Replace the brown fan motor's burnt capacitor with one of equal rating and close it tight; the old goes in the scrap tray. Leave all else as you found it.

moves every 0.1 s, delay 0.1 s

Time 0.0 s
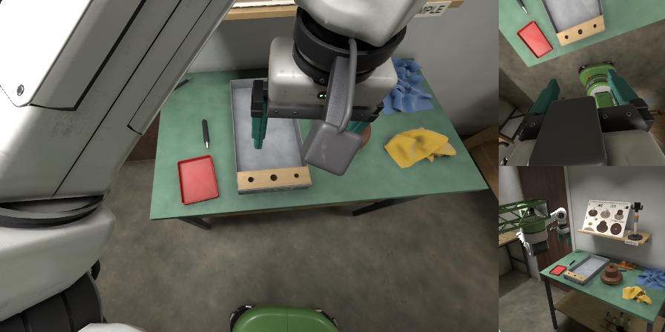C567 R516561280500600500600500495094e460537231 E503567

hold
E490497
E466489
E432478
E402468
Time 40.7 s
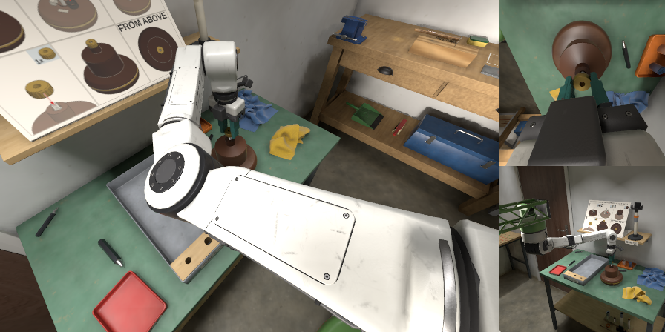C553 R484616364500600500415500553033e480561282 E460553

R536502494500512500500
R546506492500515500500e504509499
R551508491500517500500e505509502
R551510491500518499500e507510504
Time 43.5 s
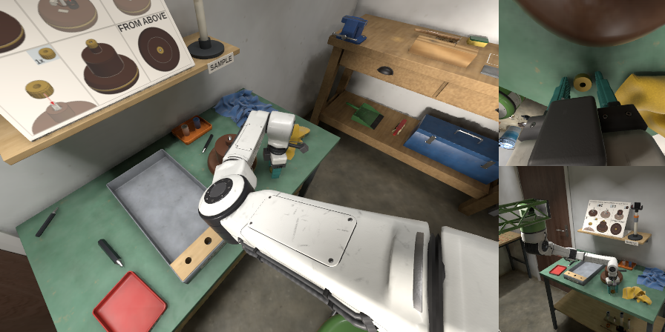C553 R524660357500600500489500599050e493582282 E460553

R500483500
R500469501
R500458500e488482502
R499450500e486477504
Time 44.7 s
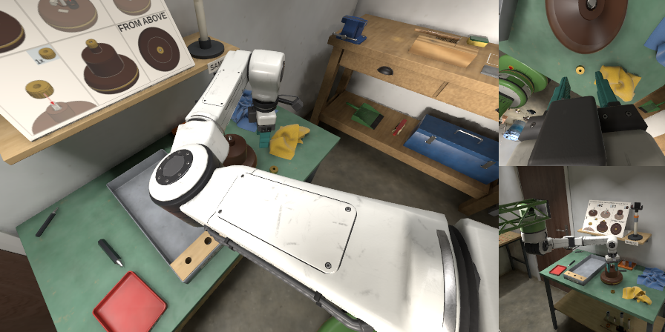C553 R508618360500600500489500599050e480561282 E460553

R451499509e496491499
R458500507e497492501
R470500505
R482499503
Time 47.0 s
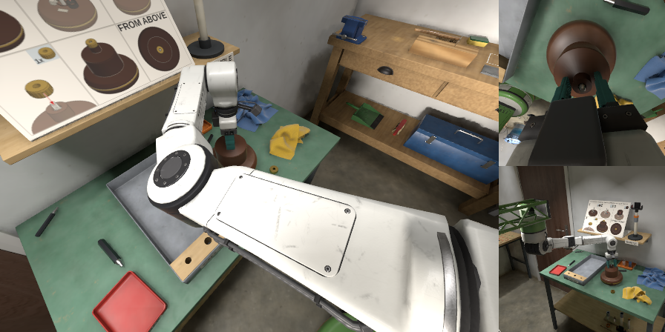C553 R484627364500600500489500599042e480562282 E460553

hold
hold
hold
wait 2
R500488500
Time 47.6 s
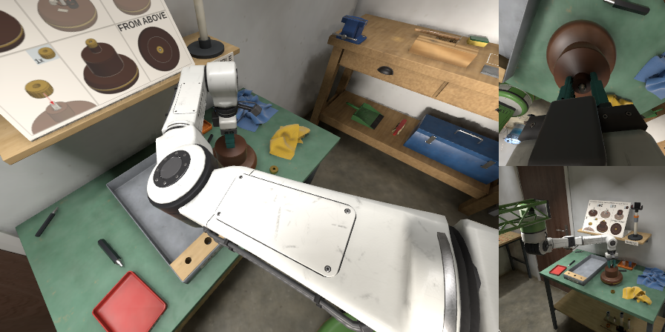C553 R484627364500600500489500599033e480562282 E460553

R500475500e495487500
R500463500e492478500
R501458499
R502455498
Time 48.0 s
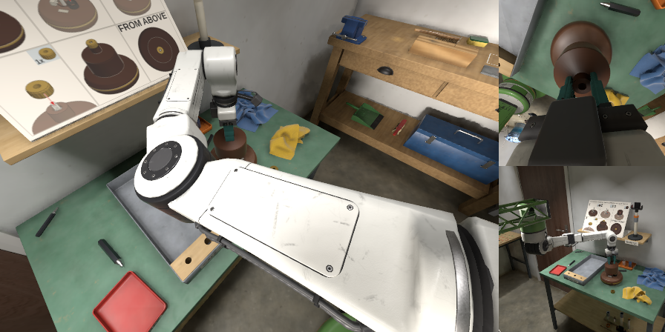C553 R484616364499600500489500599033e478557282 E460553

R504457495
R509466485
R514477475
R521488465e488502474
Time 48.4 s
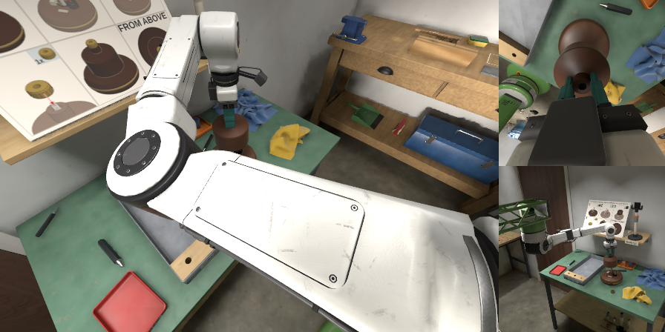C553 R486600360499600500489499599033e475550280 E460553

R526496458e488506469
R528500454e488504467
R528504454e489500468
R526512456e492505469
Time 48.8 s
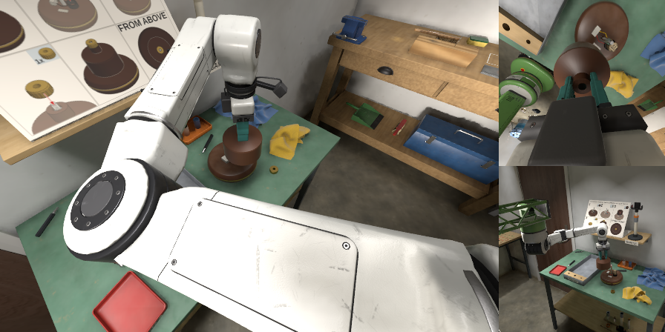C553 R497598343499600501489499599033e470552267 E460553

R524523460e497516472
R519536469e502525477
R513545480e505527482
R507550490e508527488
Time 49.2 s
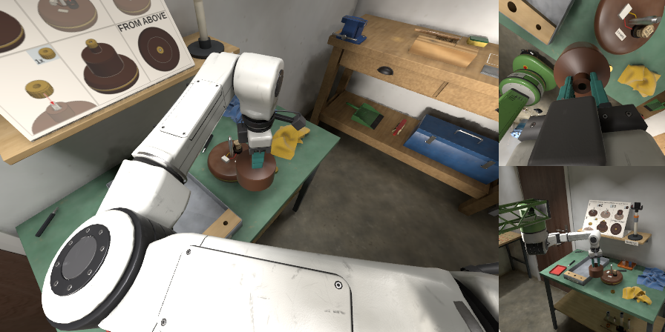C553 R505610328499600500489500599033e468557255 E460553

R503552496e509526492
R501550499e509524494
R500545499
R500534499e510522495
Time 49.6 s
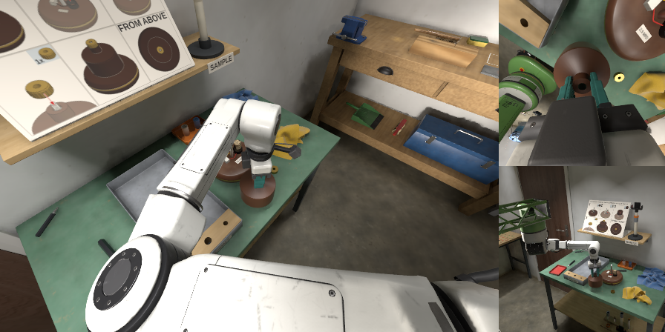C553 R507631326500600500489500599033e471568251 E460553

R500523500e509518496
R500515500e506510498
R500510500
R500506500
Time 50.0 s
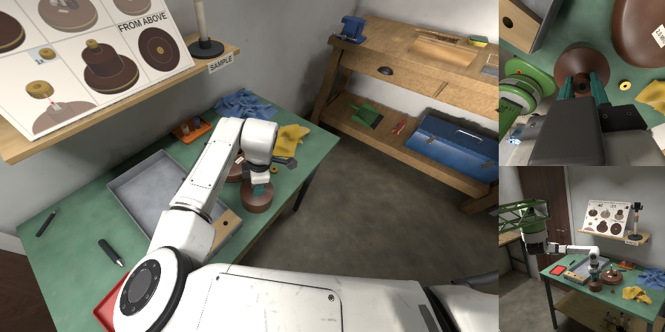C553 R506641326500600500489500599033e475576250 E460553

hold
hold
R500500500500500500517
hold
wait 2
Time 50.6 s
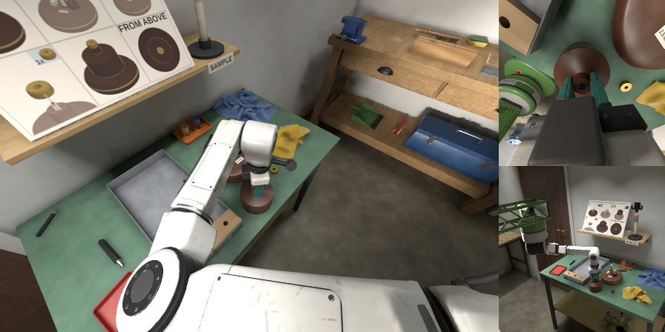C553 R506642326500600500489500599036e475576250 E460553

R501499500
hold
R500498500
R500489500
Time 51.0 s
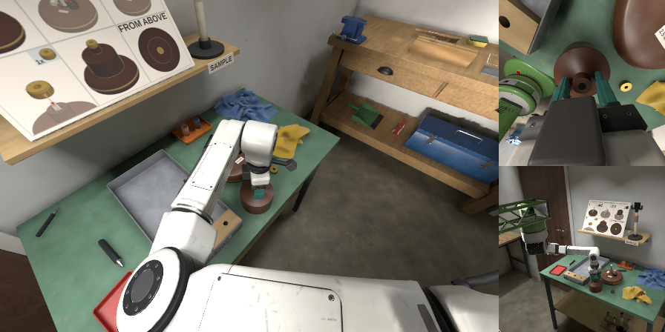C553 R506642326500600500489500599050e475576250 E460553

R500480501
R499477506500497500500
R498480514500494500500
R495484526500490500500e500492525
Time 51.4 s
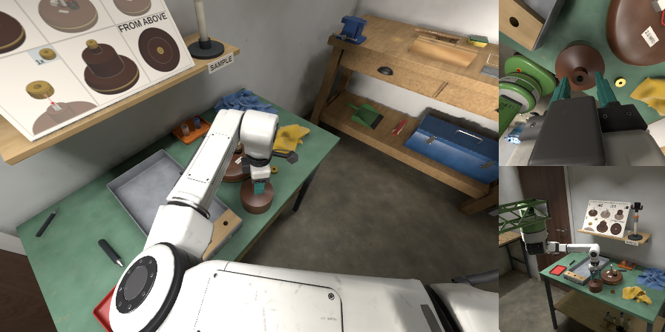C553 R506635328500600500486500599050e474574251 E460553

R492487537500486500497e503492533
R491489543500483500500e507493537
R490490543500483500500e509493537
R489491542500483500500e510492536
